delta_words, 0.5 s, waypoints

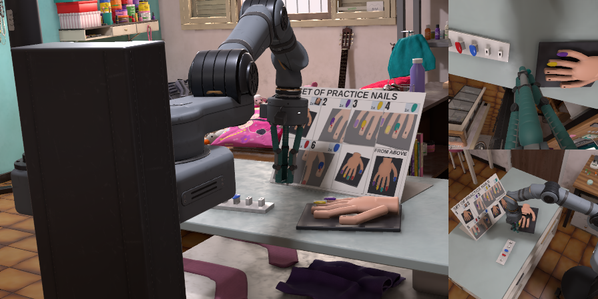R 119 479 1720, -10 99 -6, 88 11 45, 18. Base. Camera 577, -1 23 97, 100 7 0

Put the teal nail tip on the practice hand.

R right 71 down 20 near 49 cw 41 tipleft 2 close 5 B500500500
